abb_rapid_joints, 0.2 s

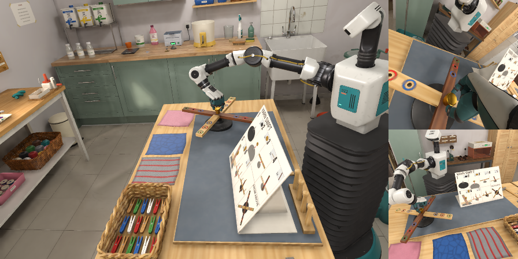R joints -54 126 41 -11 105 25, 415 -523 120, -3 1 -100, -41 91 2, 17, tips 13 24 124, 15 69 126, 7 44 63, -10 41 56, -22 42 51. Torso joints 277. Base. Camera 1118 563 770, -38 -77 -51, -86 50 -10
MoveAbsJ [-53.7,126.0,41.1,-11.4,105.1,25.4], vmax, fine, tool0;
g_MoveTo 17.4;
Set_thumb [13.3,24.4,124.0];
Set_index [14.7,69.0,125.6];
Set_middle [6.7,44.5,62.6];
Set_ring [-9.8,41.3,56.4];
Set_little [-21.9,41.8,51.0];
Set_torso [276.5];
Set_base [0.0,0.0,0.0];

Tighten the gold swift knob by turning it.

MoveAbsJ [-56.1,129.1,38.6,-16.3,108.9,11.8], vmax, fine, tool0;
g_MoveTo 22.2;
Set_thumb [14.2,21.8,124.0];
Set_index [14.8,72.6,125.6];
Set_middle [6.7,44.3,62.6];
Set_ring [-9.7,41.0,56.3];
Set_little [-21.5,41.4,51.2];
Set_base [-0.1,-0.1,0.0];
